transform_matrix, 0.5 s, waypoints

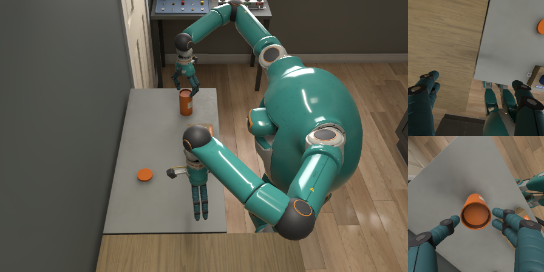R 369 -371 128, -1 1 -100, -74 67 1, 57, tips 0 -38 145, 12 37 147, -12 37 147. L 420 255 228, 0 0 -100, 0 -100 0, 126, tips 0 75 145, 12 -74 147, -12 -74 147. Base. Camera 521 887 1119, -13 -69 -71, -98 17 1
right matrix: -0.674 -0.739 -0.012 0.369 -0.739 0.674 0.008 -0.371 0.002 0.015 -1.000 0.128; gripper: 0.057; thumb: 0.000 -0.038 0.145; index: 0.012 0.037 0.147; middle: -0.012 0.037 0.147
left matrix: 1.000 0.000 0.000 0.420 0.000 -1.000 0.001 0.255 0.000 -0.001 -1.000 0.228; gripper: 0.126; thumb: 0.000 0.075 0.145; index: 0.012 -0.074 0.147; middle: -0.012 -0.074 0.147
base: 0.000 0.000 0.000

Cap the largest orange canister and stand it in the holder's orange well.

right matrix: -0.674 -0.738 -0.012 0.398 -0.739 0.674 0.008 -0.324 0.002 0.015 -1.000 0.141; gripper: 0.077; thumb: 0.000 -0.048 0.145; index: 0.012 0.047 0.147; middle: -0.012 0.047 0.147
